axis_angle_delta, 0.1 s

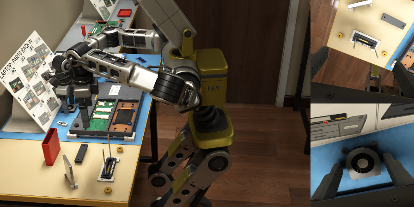R 521 -131 19, 0 0 -100, -19 -98 0, 70. L 381 302 270, 0 0 -100, 0 -100 0, 110. Base. Camera 206 1460 1054, -3 -83 -55, -100 6 -3

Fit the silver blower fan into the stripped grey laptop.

right position: 0.0 0.0 -0.3; rotation: 0.13 -0.98 0.18 0.1
left position: 0.0 0.0 0.0
base: 0.0 0.0 0.0
